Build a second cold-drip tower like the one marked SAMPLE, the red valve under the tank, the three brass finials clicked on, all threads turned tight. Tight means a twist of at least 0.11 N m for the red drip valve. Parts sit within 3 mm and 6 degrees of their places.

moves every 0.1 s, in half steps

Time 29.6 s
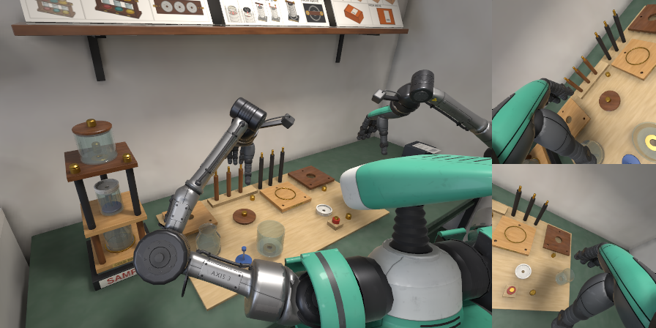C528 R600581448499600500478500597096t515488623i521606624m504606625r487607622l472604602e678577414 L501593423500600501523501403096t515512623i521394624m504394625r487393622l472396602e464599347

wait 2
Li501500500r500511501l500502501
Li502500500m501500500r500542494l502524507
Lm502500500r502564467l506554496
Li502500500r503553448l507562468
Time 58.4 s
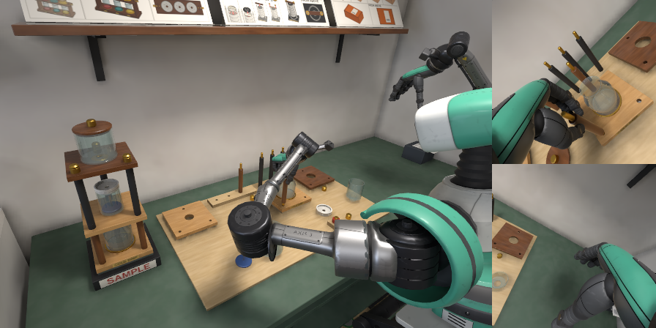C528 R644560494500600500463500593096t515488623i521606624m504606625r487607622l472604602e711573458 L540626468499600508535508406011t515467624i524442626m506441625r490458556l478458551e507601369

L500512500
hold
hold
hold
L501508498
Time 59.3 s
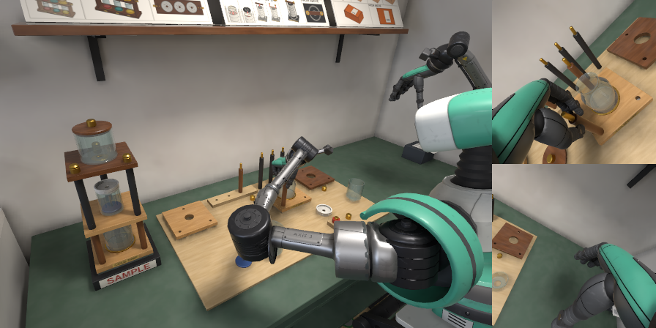C528 R644560494500600500463500593096t515488623i521606624m504606625r487607622l472604602e711573458 L540630468499600508535508406013t515469624i524441626m506440626r490458556l478458551e507603368

Lt500502500i500498500m500498500
Lt500502500i500497500m500497500
Lt500505500i500493500m500493500r500500501l500501501
Lt500505500i500492500m500493500r500502503l500500503
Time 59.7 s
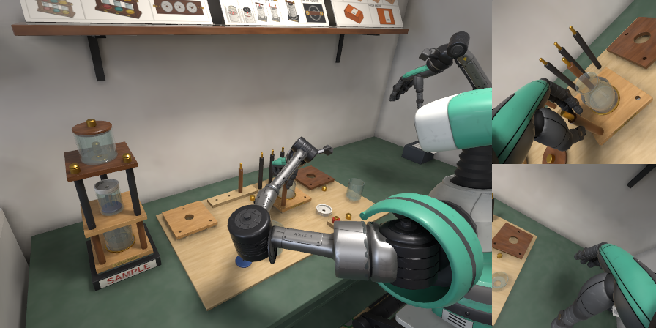C528 R644560494500600500463500593096t515488623i521606624m504606625r487607622l472604602e711573458 L540630468499600508535508406021t515472624i524436626m506435626r490458557l478459552e507603368

Lt500503500i500494500r500501506l500501504
Lr500501504l501502506
L500494500r500500503
L500474500r500500502l501500502
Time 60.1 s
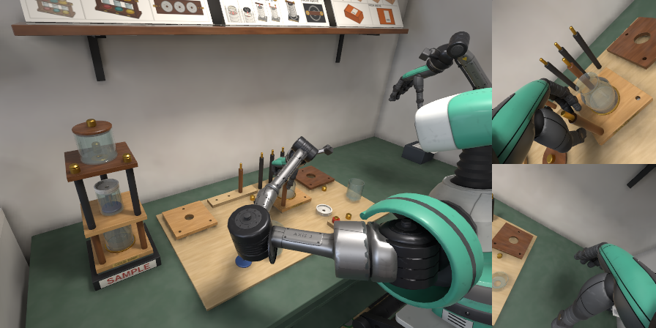C528 R644560494500600500463500593096t515488623i521606624m504606625r487607622l472604602e711573458 L540629468499600508535508406027t515474624i524432626m506432626r490460562l478461558e507603368

L500452500r500500502l500500502
L500436500r500500502
L495434502t500502500i500499500m500499500r500500502
L471442517r500500502e502470511
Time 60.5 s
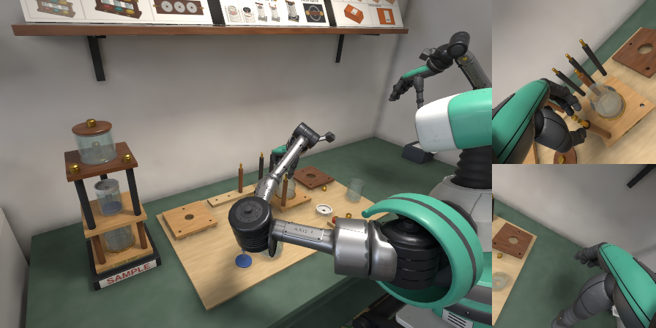C528 R644560494500600500463500593096t515488623i521606624m504606625r487607622l472604602e711573458 L539617468499600508534508406029t515475624i524432626m506431626r490460565l478460559e507599371

L441456535r500500502l501501501e502474511
L415470549e506480515
L405482556e508490520
L401492559e511490523
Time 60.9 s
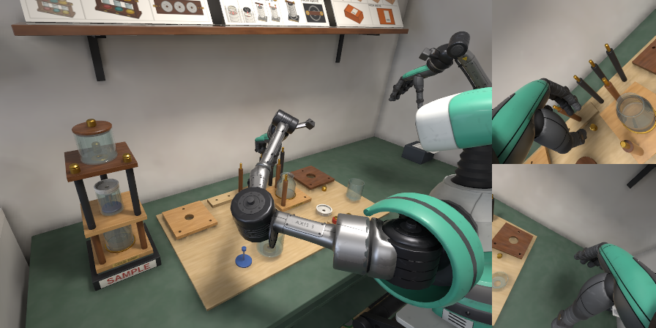C528 R644560494500600500463500593096t515488623i521606624m504606625r487607622l472604602e711572458 L522612478499600507534507406030t515476624i524431626m506431626r490460566l479461560e508595374

L402502557
L402508557501500503500
L406512557
L424522548
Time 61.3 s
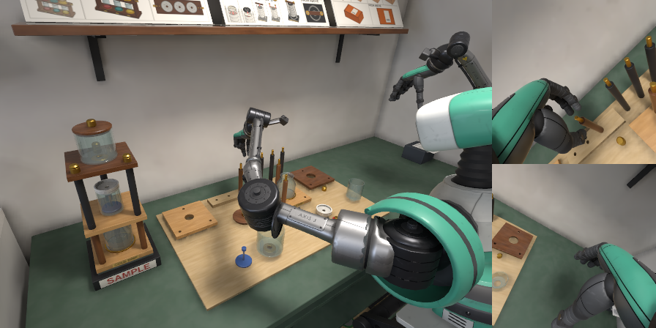C528 R644560494500600500463500593096t515488623i521606624m504606625r487607622l472604602e711572458 L503614489499600507534507406030t515476624i524431626m506431626r490460566l479461560e512593381

L448530533
L475526517
L492510506
hold
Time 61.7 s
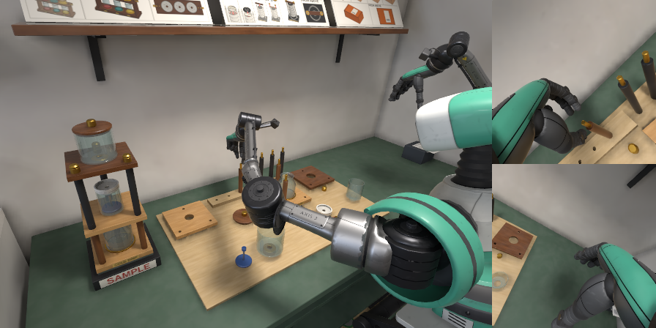C528 R644560494500600500463500593096t515488623i521606624m504606625r487607622l472604602e711572458 L499617492498600507534507406030t515476624i524431626m506431626r490460566l479461560e514594384

hold
hold
L500518500
L500536500
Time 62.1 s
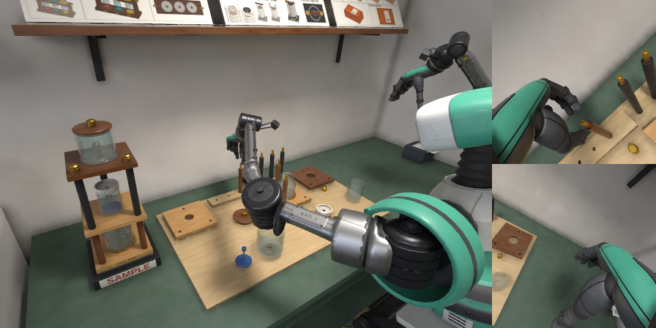C528 R644560494500600500463500593096t515488623i521606624m504606625r487607622l472604602e711572458 L499620492498600508534508406030t515476624i524431626m506431626r490460566l479461560e514594384

L498550499
L498550499
L500550500
L502544501
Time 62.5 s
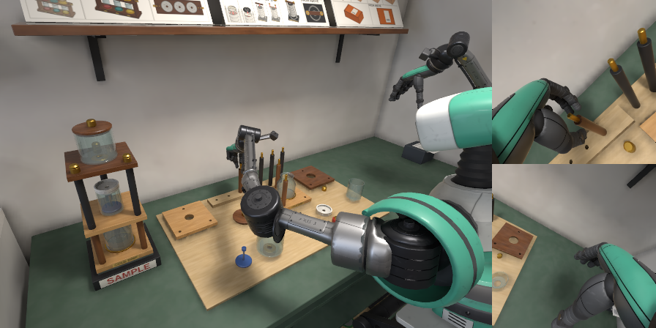C528 R644560494500600500463500593096t515488623i521606624m504606625r487607622l472604602e711572458 L498630492498600508534508406030t515476624i524431626m506431626r490460566l479461560e514599383

L502526501e498506495
L501510498
hold
Lt500497500i500504500m500504500
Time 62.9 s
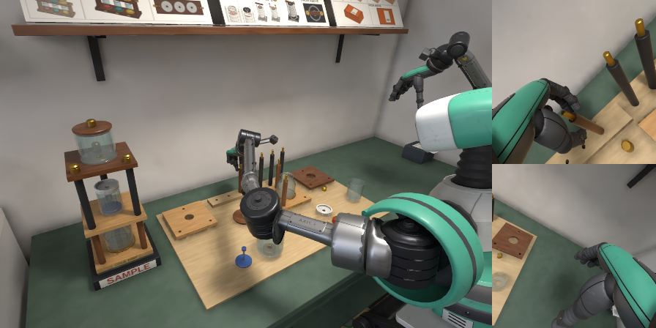C528 R644560494500600500463500593096t515488623i521606624m504606625r487607622l472604602e711572458 L498632492498600508534508406030t515476624i524431626m506431626r490460566l479461560e513600382

Lt500495500i500506500m500506500
Li500506500
Lt500496500i500506500m500506500
Lt500496500i500506500m500506500
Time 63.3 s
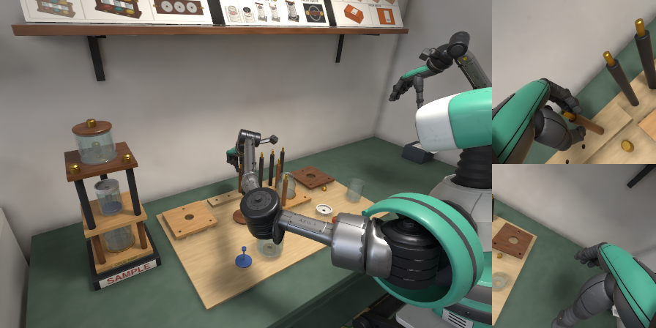C528 R644560494500600500463500593096t515488623i521606624m504606625r487607622l472604602e711572458 L498632492498600508534508406018t515471624i524438626m506438626r490460566l479461560e513600382

Lt500496500i500506500m500506500
Lt500496500i500506499m500506499
Lt500501500i500507499m500502499
Lt501496499i499502499m500502499l500500499
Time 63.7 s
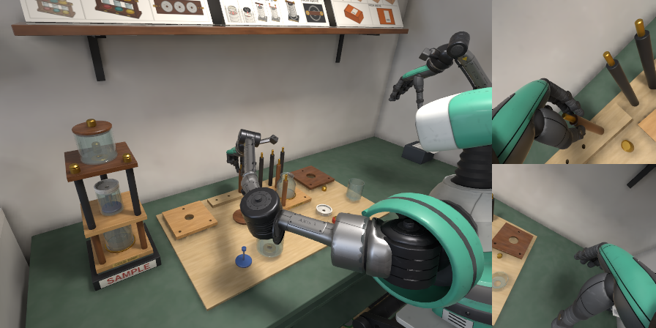C528 R644560494500600500463500593096t515488623i521606624m504606625r487607622l472604602e711572458 L498632492498600508534508406012t515470625i525443626m506442626r490460566l479461560e513600382

Lt501490497i499502499m500504498r500500497l500500498
L500496500t501488497l501500497
L500480500t501492498m500503499r500500497
L503458499i499504499r500500497l501499497
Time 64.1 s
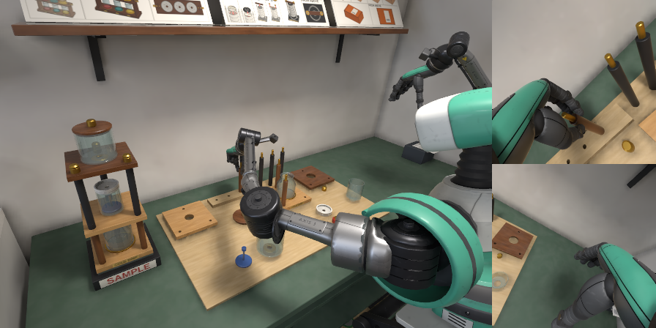C528 R644560494500600500463500593096t515488623i521606624m504606625r487607622l472604602e711572458 L498630492498600508534508406011t515468624i524443626m506442626r490460563l479461557e513600382

L514432496m500504498r500500497
L528418493l500500498
L549410487r500500497l500500498
L565416482t500492498l500500498
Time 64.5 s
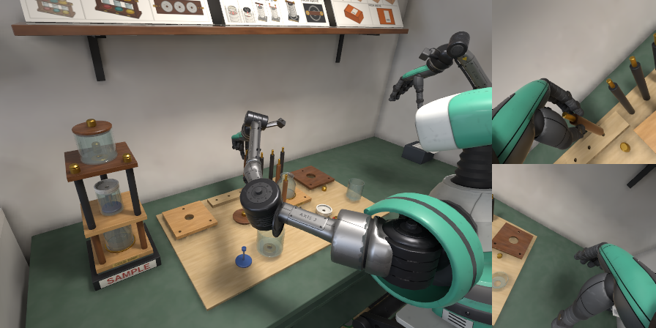C528 R644560494500600500463500593096t515488623i521606624m504606625r487607622l472604602e711572458 L505614491498600508534508406011t515468624i524443626m507442625r490460560l479461554e513594383

L580422477r500499497l500499498e497468497
L589430474t500490497l500499498e498468499
L598446474i499505498m499505498
L606464480t501490497r500499499l500499499
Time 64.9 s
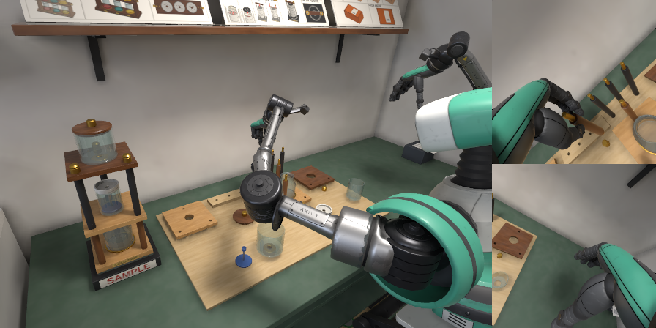C528 R644560494500600500463500593096t515488623i521606624m504606625r487607622l472604602e711572458 L523602486498600508534508407010t515468624i524443626m506442625r490459558l478460552e513589383

L611476483r500499499l500499499
L615486487
L614494489
L613504490r500499499e527492533
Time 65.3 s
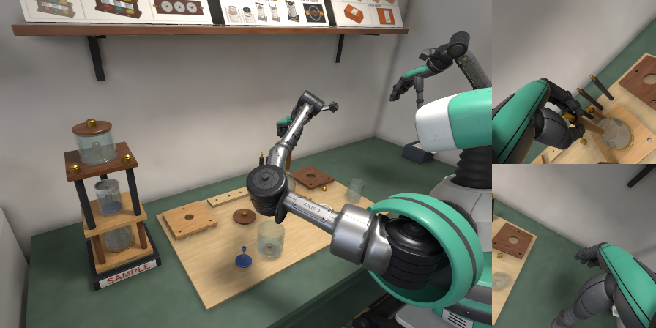C528 R644560494500600500463500593096t515488623i521606624m504606625r487607622l472604602e711572458 L546599484498600508534508406010t515468624i524443625m506443625r490458557l478459551e516587387

L603528491e522502527
L585554491
L561584494
L539596497
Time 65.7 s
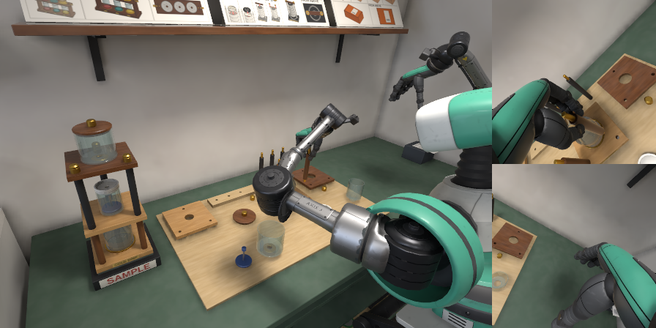C528 R644560494500600500463500593096t515488623i521606624m504606625r487607622l472604602e711572458 L562611482498600508534508406010t515468624i524443625m506443625r490458556l478459551e520591392

L520592496
L510574497
L503542499
hold
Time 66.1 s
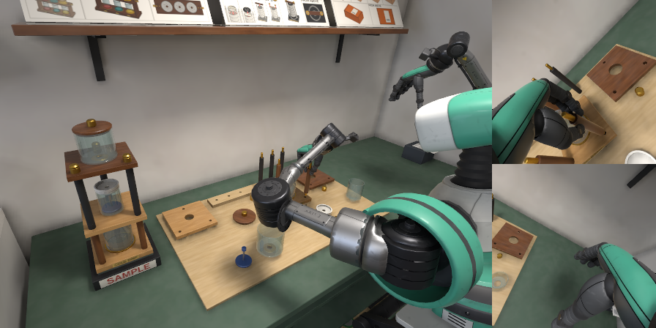C528 R644560494500600500463500593096t515488623i521606624m504606625r487607622l472604602e711572458 L564624482498600508534508406010t515468624i524443625m506443625r490458556l478459551e520598391

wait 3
L499502502
L499504502498500499500
L499508502e500496500
L500510500
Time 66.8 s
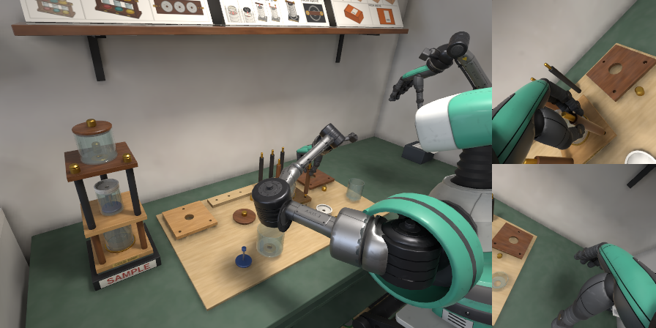C528 R644560494500600500463500593096t515488623i521606624m504606625r487607622l472604602e711572458 L564625483498600507534507406010t515468624i524443625m506443625r490458556l478459551e520598391

L500512500
L500514500
L500508500
hold
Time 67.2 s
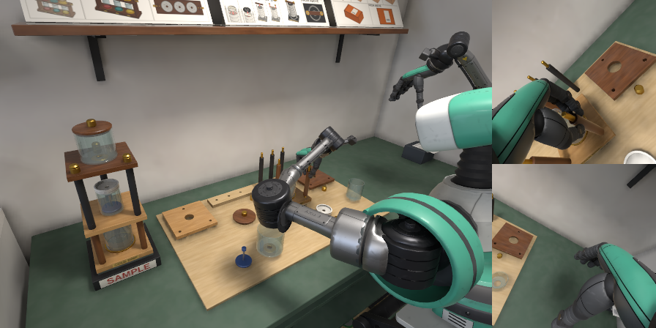C528 R644560494500600500463500593096t515488623i521606624m504606625r487607622l472604602e711572458 L563628483498600507534507406010t515468624i524443625m506443625r490458556l478459551e520599391

hold
hold
hold
L500508500
L500514500t500493498i499504499m500503499
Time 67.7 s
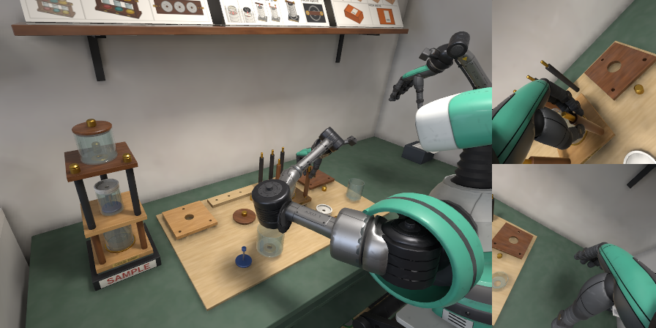C528 R644560494500600500463500593096t515488623i521606624m504606625r487607622l472604602e711572458 L564629483498600507534507406010t515468624i524443625m506443625r490458556l478459551e520599391

L501514498t500498500i500501500m500501500
Lt500501500i500499500m500499500
Lt500501500i500499500m500499500
L500500500t500502500i500498500m500498500
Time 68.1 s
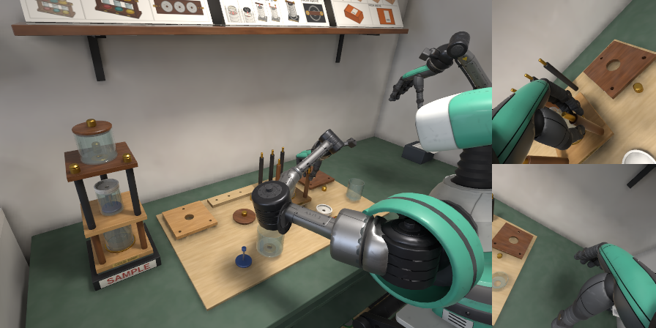C528 R644560494500600500463500593096t515488623i521606624m504606625r487607622l472604602e711572458 L564630482498600507534507406013t515470624i524441626m506441626r490458556l478459551e520600390

Lt500502500i500497500m500497500
Lt500506500i500493500m500492500r500501501l500501501
Li500492500m500492500r500503503l500501504
Lt500503500i499493500r500502506l500501503
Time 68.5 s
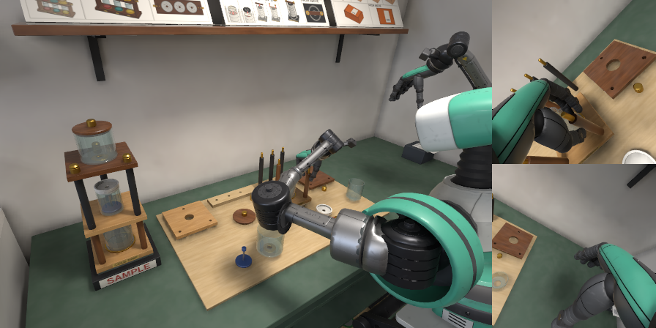C528 R644560494500600500463500593096t515488623i521606624m504606625r487607622l472604602e711572458 L564630483498600507534507406026t514475624i524434626m506434626r490460558l478460553e520600390

Ll501501506
L500496500
L500476500r500500502l501501504
L500452500r500500502l500500502
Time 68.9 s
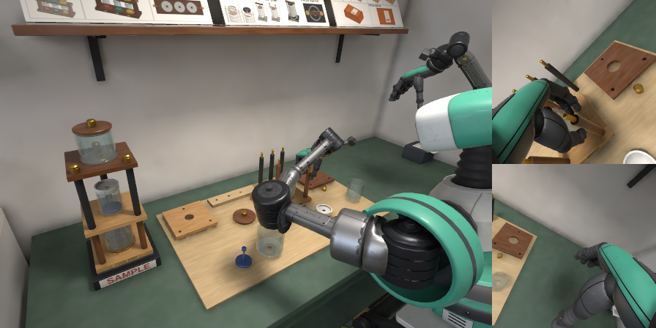C528 R644560494500600500463500593096t515488623i521606624m504606625r487607622l472604602e711572458 L564627483498600507534507406028t514475624i524432626m506432626r490460563l479461558e520600391

L501434498r500500502
L497434497t501502500i500498500m500497500r500500502l500500501
L475444492t501508500i500492500m500492500r500500502
L450460487499498502500t500513500i500487500m500487500e478478478
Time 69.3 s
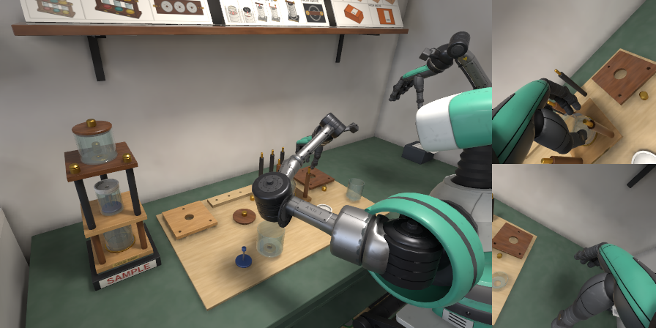C528 R644560494500600500463500593096t515488623i521606624m504606625r487607622l472604602e711572458 L561615482498600507534507406037t515479624i524427626m506427626r490460565l479461560e520595391

L419474478498494499500t500517500i500484500m500484500e464484458
L402482472498494499500t500515500i500486500m500486500
L390494469498494499500
L390502469498494499500t500504500
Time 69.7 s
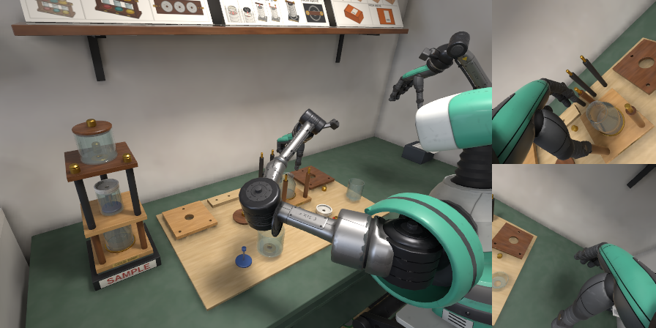C528 R644560494500600500463500593096t515488623i521606624m504606625r487607622l472604602e711572458 L544612477498600506538506408068t515495624i524412626m506412626r490460566l479461560e512593382

L390514470498494499500
L391520473498494499500
L393530474e474510440
L394532476500496500500e478506446
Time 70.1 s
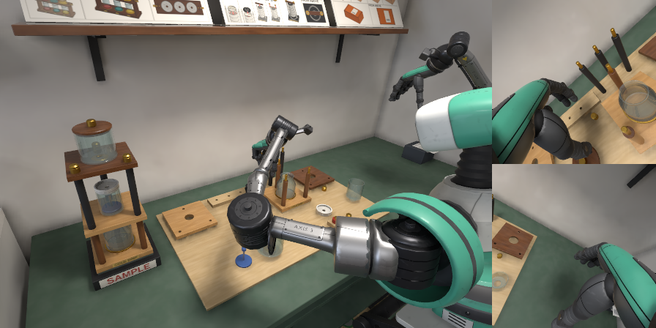C528 R644560494500600500463500593096t515488623i521606624m504606625r487607622l472604602e711572458 L522616471498600505541505409070t515496624i524411626m506411626r490460566l479461560e506596370

L397538475498496499500
L398542477498494499500
L398544477
L397546479500494500500
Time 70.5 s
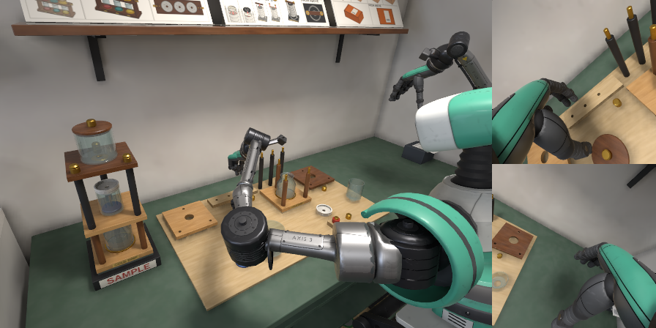C528 R644560494500600500463500593096t515488623i521606624m504606625r487607622l472604602e711572458 L499625466499600504544504410070t515496624i524411626m506411626r490460566l479461560e503598360

L397544479500494500500
L396542481500494500500
L396542481498494499500
L396542483498494499500e499500496
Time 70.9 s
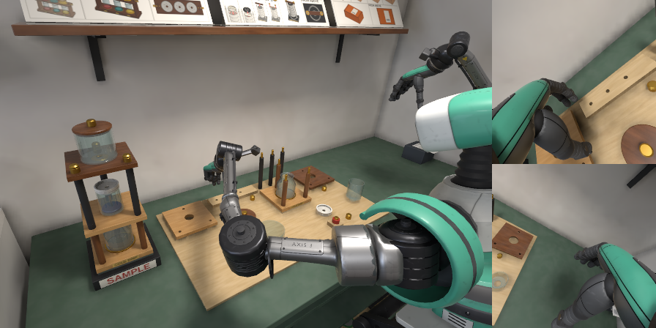C528 R644560494500600500463500593096t515488623i521606624m504606625r487607622l472604602e711572458 L481633462499600503547503412070t515496624i524411626m506411626r490460566l479461560e503601356

L395540485500494500500e500498506
L395538487499492502500e505504516
L396540489500492500500e509508530
L400544491498492499500
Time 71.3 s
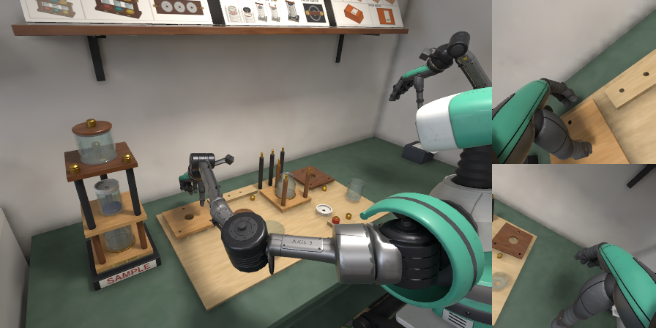C528 R644560494500600500463500593096t515488623i521606624m504606625r487607622l472604602e711572458 L457642459500600502552501415070t515496624i524411626m506411626r490460566l479461560e504601360

L420544493
L446542496499496502500
L473528499
hold
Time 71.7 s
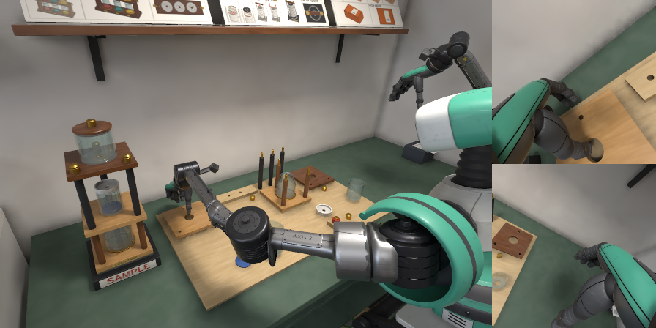C528 R644560494500600500463500593096t515488623i521606624m504606625r487607622l472604602e711572458 L447650458500600501554500416070t515496624i524411626m506411626r490460566l479461560e506603367

hold
hold
hold
L500512500
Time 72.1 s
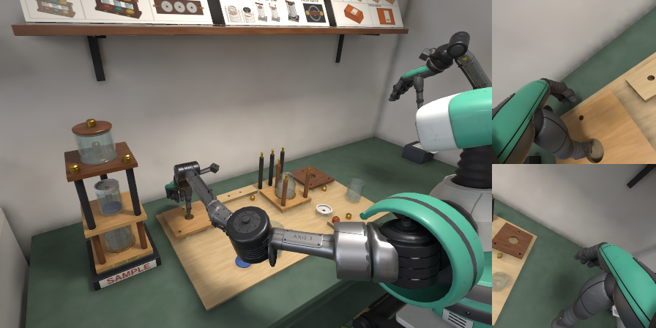C528 R644560494500600500463500593096t515488623i521606624m504606625r487607622l472604602e711572458 L447650458500600501554501416070t515496624i524411626m506411626r490460566l479461560e506603367

L500526500
L500534500
L500530500
L502520501
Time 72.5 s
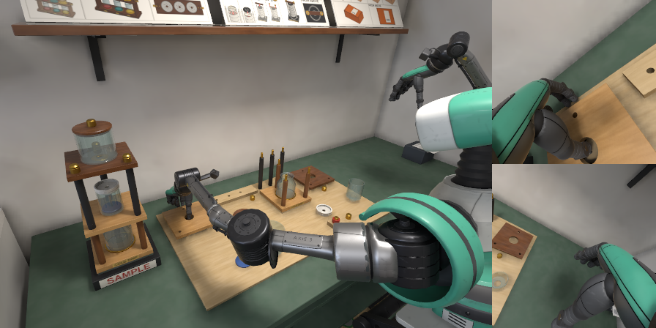C528 R644560494500600500463500593096t515488623i521606624m504606625r487607622l472604602e711572458 L447655458500600501554501416070t515496624i524411626m506411626r490460566l479461560e507605367

hold
hold
Lt500497500i500501500m500503500
Lt500491500i500506500m500508500
Lt500488500i500510500m500512500
